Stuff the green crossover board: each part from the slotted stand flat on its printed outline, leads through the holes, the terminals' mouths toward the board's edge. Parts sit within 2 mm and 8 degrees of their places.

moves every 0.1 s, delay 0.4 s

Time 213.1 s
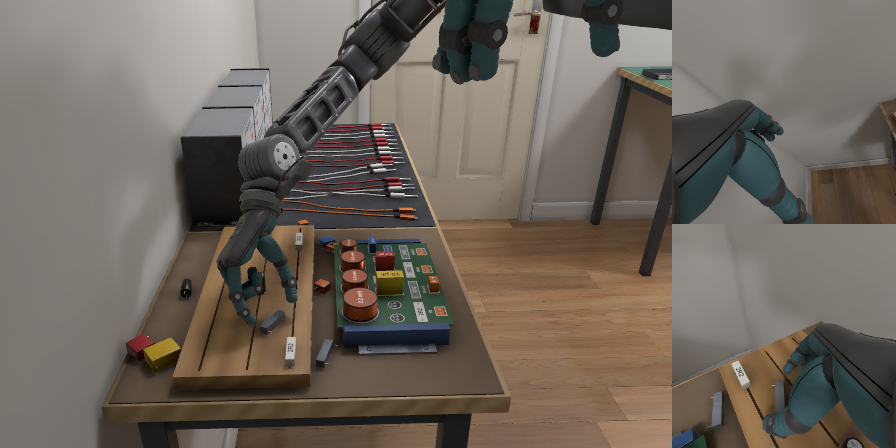C527 R473614411543582463431504428037t515511624i515582625m507543574r490540566e515543516 L529513335499600500590501544096t515512623i521394624m504394625r487393622e618509302

R499504499496493497500
R501504500
hold
hold
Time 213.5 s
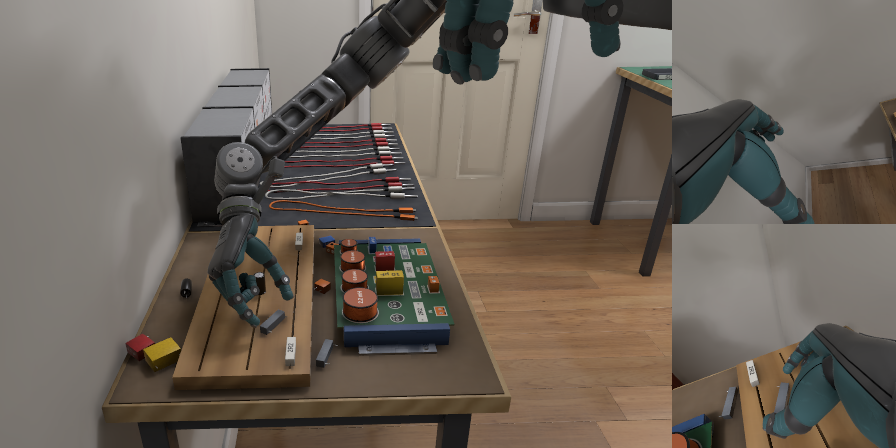C527 R473614410558573465447501415037t515511624i515582625m507543574r490540566e514546507 L529513335499600499590501544096t515512623i521394624m504394625r487393622e618509302

hold
R499504501499500500500
R499508501
R499510501499499500500
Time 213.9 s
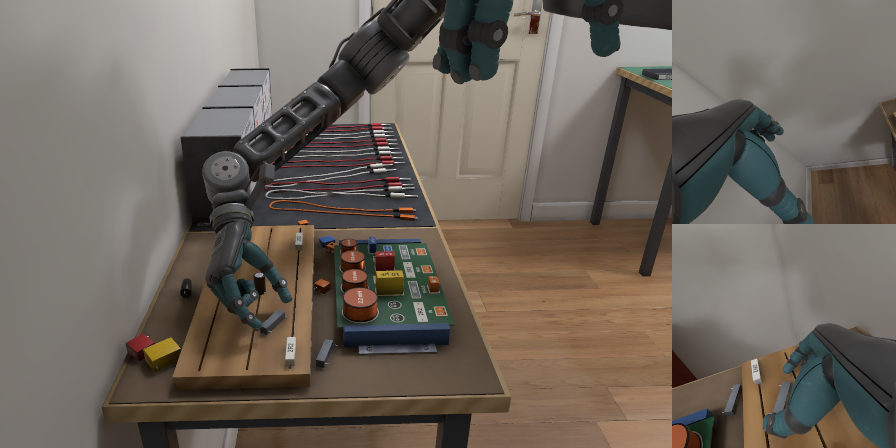C527 R473615410561571466451500413037t515511624i515582625m507543574r490540566e514546504 L529513335499600500590501544096t515512623i521394624m504394625r487393622e618509302

R500508500
R500505500
hold
hold
Rt500505500i500495500
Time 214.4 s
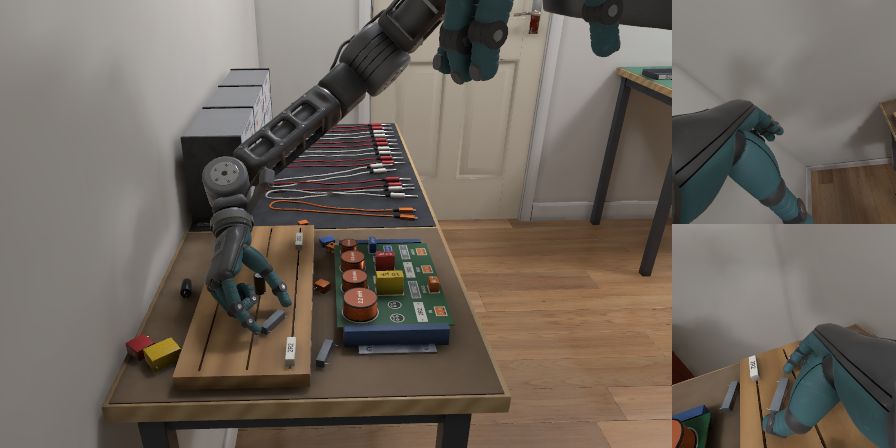C527 R473618411561571465452499412037t515511624i515582625m507543574r490540566e514547501 L529513335499600500590501544096t515512623i521394624m504394625r487393622e618509302

hold
Ri500495500
Rt499504500i500495500
Rt499504500
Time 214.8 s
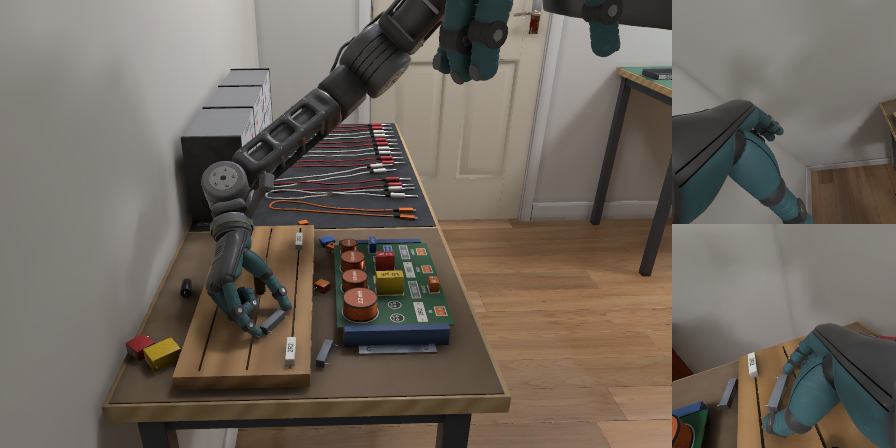C527 R473619411561571465452499412036t515511624i515581625m507543574r490540566e514547501 L529513335499600500590501544096t515512623i521394624m504394625r487393622e618509302

hold
Ri500497500
Rt500507499i501492499m500500498r500501498
Rt500513498i501486498m500500497r500500497
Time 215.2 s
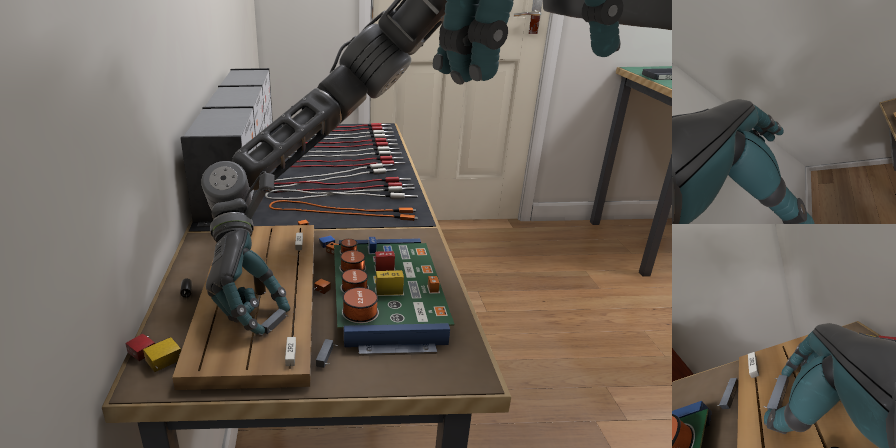C527 R473619411561571465452499412028t516516625i515575626m507543574r490540566e514547501 L529513335499600500590501544096t515512623i521394624m504394625r487393622e618509302

Rt500514498i501486497m500500497r500500497
R500499500t500516497i501484497m500500497r500500497
R500495500i502485497m500500497r500500497
R500490500t501514498i502487498m500500497r500500497
R499489500t501508499i502491499m500500497r500500497
R500490500t501507499i501492499m500500497r500501497
Rm500500497
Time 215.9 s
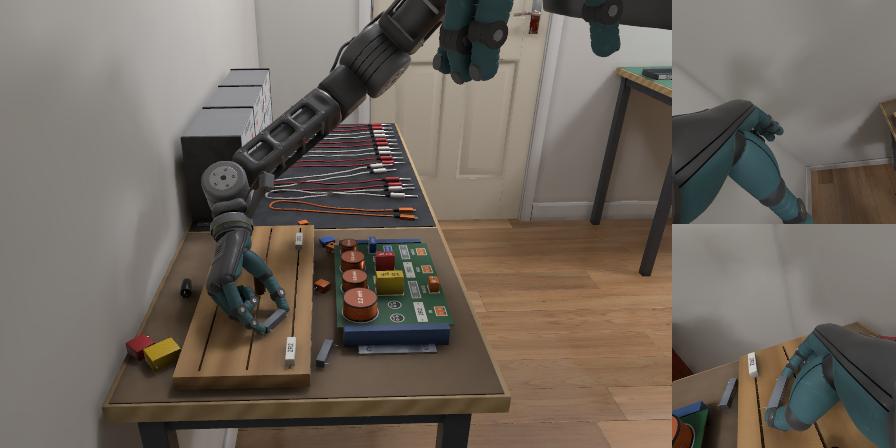C527 R473619411561571465452499412026t515518624i514573625m507544570r490540562e514547502 L529513335499600500590501544096t515512623i521394624m504394625r487393622e618509302

Rt500507499m500501498r500501499
Rr500501500
R500500500
hold
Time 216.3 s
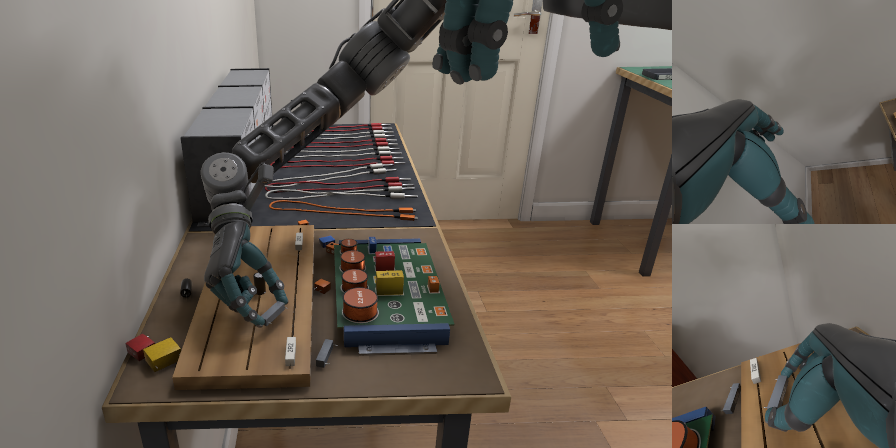C527 R473614410561571465452498412027t515517624i515574626m507544567r490541558e514546504 L529513335499600500590501544096t515512623i521394624m504394625r487393622e618509302

R500495500
R500486500
R504479502501499504500
R511478504502498509500e499490531
R520483506503497513500
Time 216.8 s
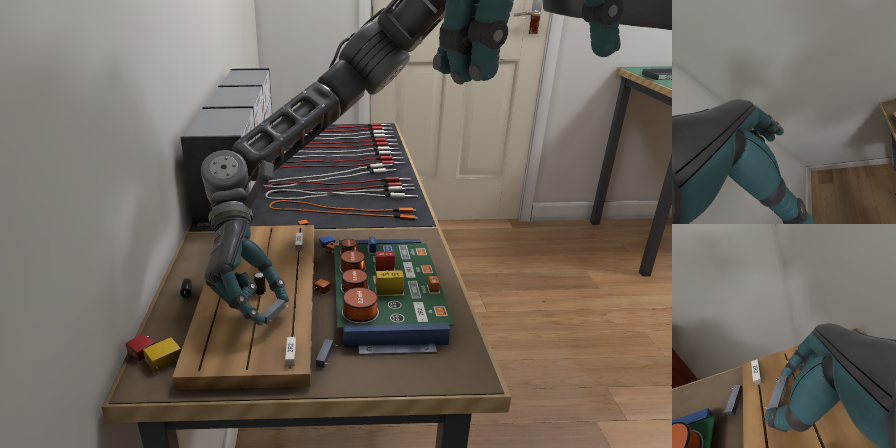C527 R473614411561571465452499412027t515517624i515574626m507545565r490542558e514546505 L529513335499600500590501544096t515512623i521394624m504394625r487393622e618509302

R525491507504496516500t501509499i501491498
R527496507504495518500t501511499i501489498m500500499r500501499
R528499507504494519500t501512498i501488497m500500498r500501498
R527498508505494519500t501511498i501490498
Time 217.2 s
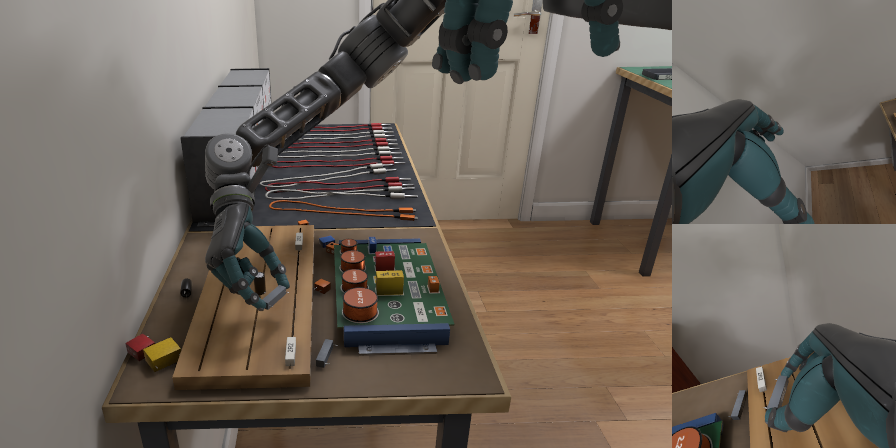C527 R475607412556576468454496411027t515517624i515574626m507545565r490542558e514543515 L529513335499600500590501544096t515512623i521394624m504394625r487393622e618509301

R527499508505494518500t501513498i501489498
R527499507505495518500t501514498i501487498
R528500507504495519500t501515497i502486497
R528499508504494519500t501516498i502485497
